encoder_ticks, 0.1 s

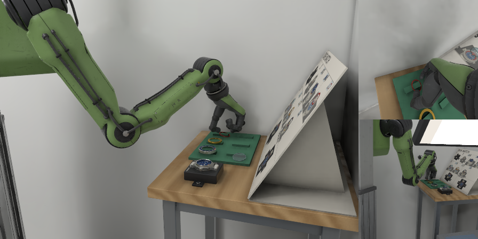R joints 23 -3 100 -94 7, 559 -127 16, -15 11 -98, 99 -7 -16, 21, tips 17 21 106, 17 72 108, 6 44 74, -10 40 66. Torso joints 715. Base. Camera 58 -939 331, 38 89 -27, 92 -40 -3
2305,2019,3182,979,2124,21,17,21,106,17,72,108,6,44,74,-10,40,66,715,0,0,2048

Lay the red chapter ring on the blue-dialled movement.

2296,2018,3176,996,2124,21,17,22,106,16,72,108,6,44,74,-10,40,66,715,0,0,2048
